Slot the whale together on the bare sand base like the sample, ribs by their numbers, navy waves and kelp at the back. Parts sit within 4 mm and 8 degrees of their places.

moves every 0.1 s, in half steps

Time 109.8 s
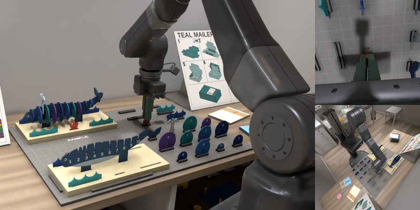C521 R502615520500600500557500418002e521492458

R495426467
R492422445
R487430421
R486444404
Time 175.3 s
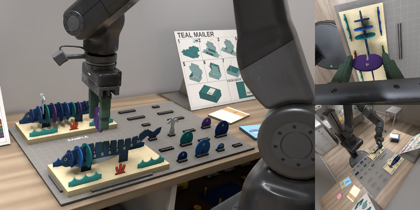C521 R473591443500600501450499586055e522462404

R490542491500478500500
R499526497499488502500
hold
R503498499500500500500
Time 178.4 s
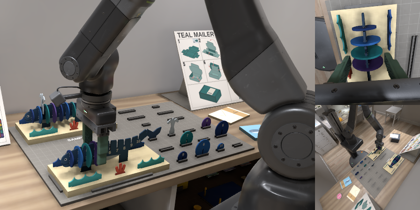C521 R473610443500600500443500582064e507472410

R504442501500504500500
R508418502500512500500
R521408513500520500500
R544418533500530500500
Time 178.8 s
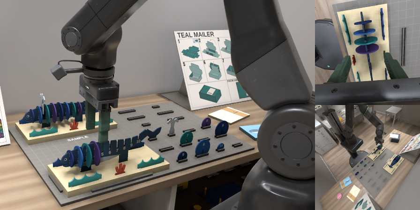C521 R474595444500600500450500587064e519464406

R566438552500536500500
R579460562500540500500
R584476566500540500500
R586488566500538500500
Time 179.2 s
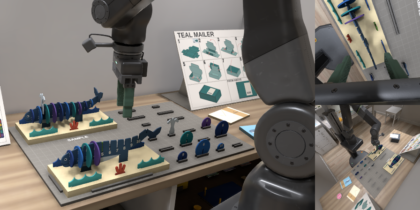C521 R490585456499600500476500597064e532460407

R588498569500538500500
R588502569501540498500
R588506569501540498500
R588506569503538499500
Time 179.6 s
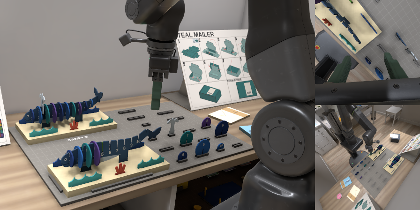C521 R509585470499600499505501600064e538459414

R588506569503538499500
R588508569501540498500
R588508569500540500500
R586508568500538500500
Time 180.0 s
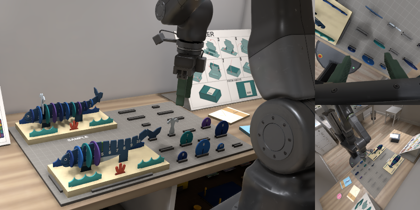C521 R527586485499600500534501594064e543461423

R586510566501538498500
R586516568501540498500
R584522566503540499500
R583532563503538499500
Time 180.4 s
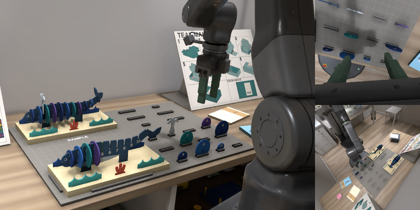C521 R546590500499600500559501580064e549465435

R576544559501538498500
R562560549500538500500
R544564534500532500500
R524558516503522499500
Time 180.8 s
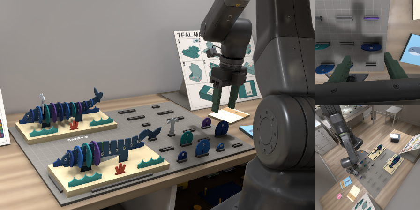C521 R560602511499600499579501562064e553474449

R509542505503512499500
R503520499
R501504498500502500500
hold
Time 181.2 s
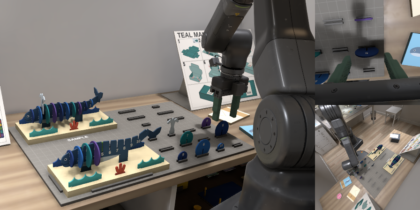C521 R561608512500600500582500557064e553477453

hold
hold
hold
R497496495
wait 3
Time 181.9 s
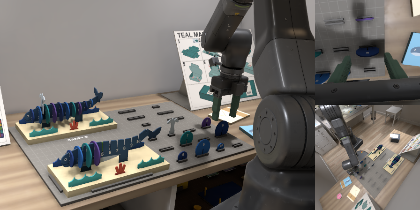C521 R561607511500600500582500557064e553477453

R499522497
R499542497
R501550498
R501542496
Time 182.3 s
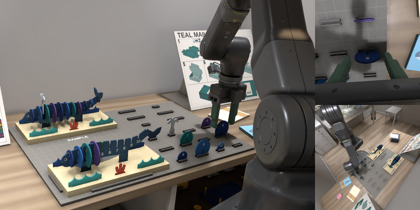C521 R560615511500600500582500557064e552481458

R501528496
R499512497
R499502497
hold
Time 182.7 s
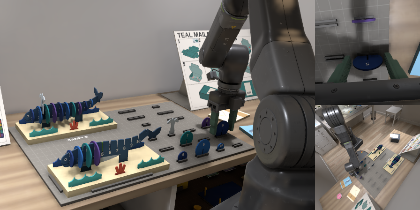C521 R560619511500600500582500557064e552483460

R501498498500500500484
hold
R501500498
hold
hold
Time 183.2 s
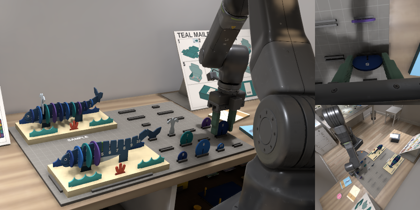C521 R560619511500600500582501557054e552483460

hold
hold
R499498497500500500493
R499498497500500500504
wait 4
R501474498503494499500
R497446495503486499500
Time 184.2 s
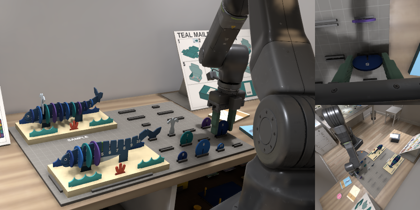C521 R560617511500600500581500558054e552482459

R484424485500476500500
R467418471500466500500
R448428457500462500500
R434444444500460500500
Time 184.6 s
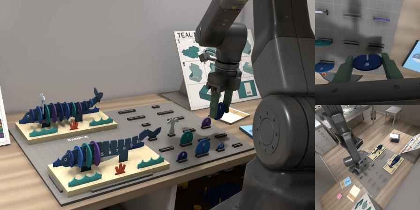C521 R554601506500600501566499575054e550472446

R425460439500460500500
R421470436499460502500
R420480434497460501500
R419486431498460499500
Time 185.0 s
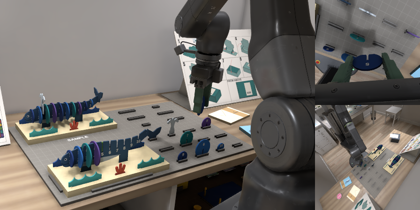C521 R537595493500600500541500591054e544466433

R417488430500460500500
R418490433499462502500
R418492433499462502500
R418492433499460502500
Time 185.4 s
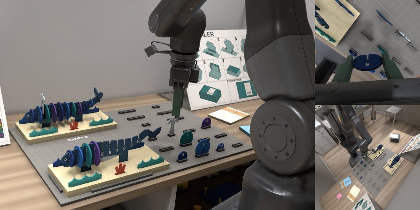C521 R519593479500600500513500599054e538463423

R418492433500460500500
R420492434500460500500
R418492433499460502500
R418492433499460502500
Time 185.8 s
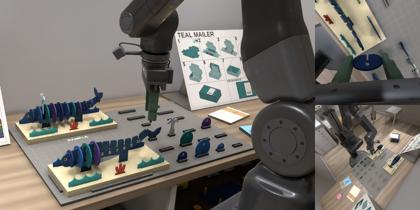C521 R502591465500600501483499599054e532461414

R418492435499462502500
R419494435498462499500
R423502437498462499500
R428512442499464502500
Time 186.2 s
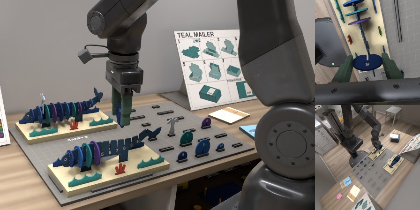C521 R484591451501600500456500590054e526462407

R450524459499472502500
R473532479499482502500
R492524493
hold
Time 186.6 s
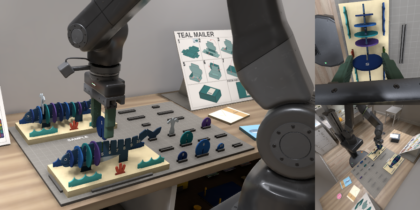C521 R476596445500600500443500582054e519464407

R504500499500500500500
hold
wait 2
R502498501
R504498501
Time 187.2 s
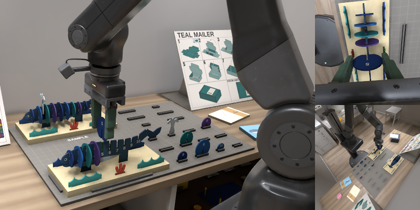C521 R477596445500600500443500582054e519465407

hold
R502500501
hold
hold
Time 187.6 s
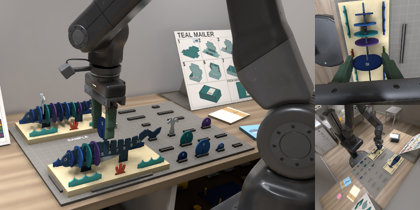C521 R477596445500600500443500582054e519465407

R503514499
R503528499
R502536501
R502534501
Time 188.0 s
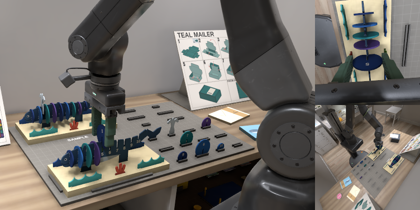C521 R477602445500600500443500582054e515467409

R502534501
R503532499
R503532499
R503530499
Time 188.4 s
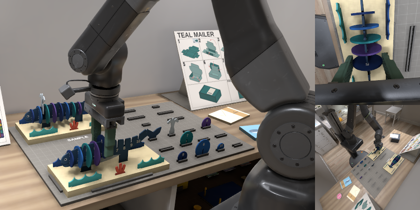C521 R477609445500600500443500582054e511470411

R503524499
R503514499
R503506499
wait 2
R503498499
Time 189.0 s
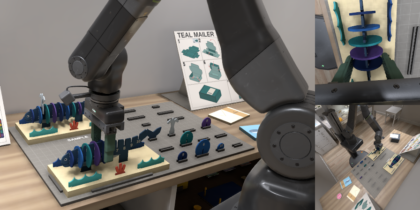C521 R477611445500600500443500582054e508472412

hold
hold
hold
R500498500500500500510
R500498500500500500508
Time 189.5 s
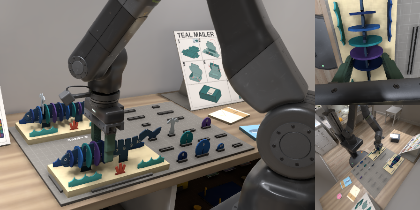C521 R477611445500600500443500582054e508472412

hold
hold
hold
hold
R503492499
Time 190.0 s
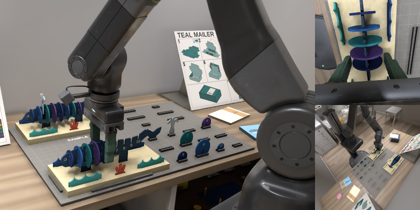C521 R477611445500600500443500582062e508472412

R503470499
R504446501500504500500
R506430502500512500500
R515426507500520500500
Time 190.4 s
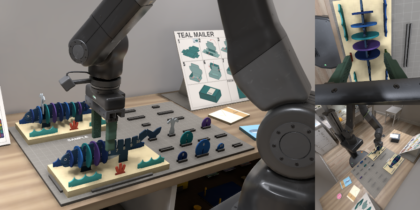C521 R477601446500600500446500584062e516467409

R529436513500530500500
R546450520500536500500
R557466526500538500500
R564478530500538500500
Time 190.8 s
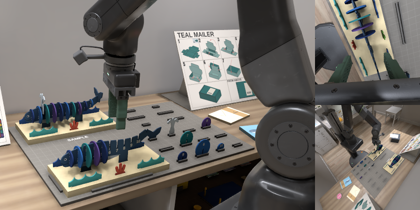C521 R486590450500600500468500595062e528461407

R566488531500538500500
R566492531500538500500
R566496531500538500500
R565498533501538498500
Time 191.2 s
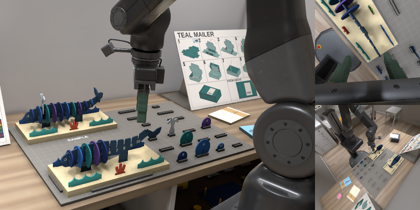C521 R500588456499600500497500600062e535459408

R568502531501538498500
R566504531500538500500
R566504531500538500500
R566506531501538498500
